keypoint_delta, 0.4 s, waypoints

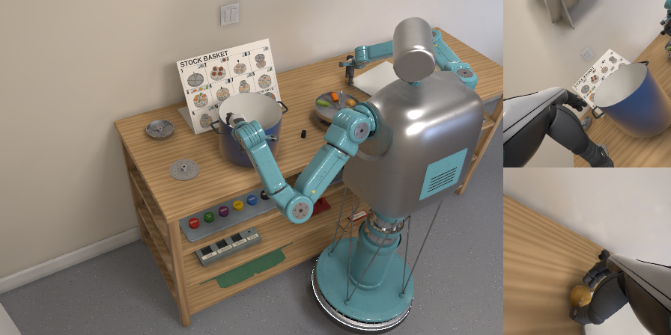R 504 1265 1888, 0 100 1, 6 -1 100, 51, tips 15 14 124, 22 79 125, 4 80 125. L -15 1036 1189, -11 94 32, 32 34 -88, 96, tips 15 12 123, 21 -106 124, 4 -106 125. Base. Camera 2128, 2 70 71, 100 -3 0

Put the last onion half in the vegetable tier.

R499505493501502502501498510t500500500i500500500m500500500 L500500501500499499500500499 B500500500
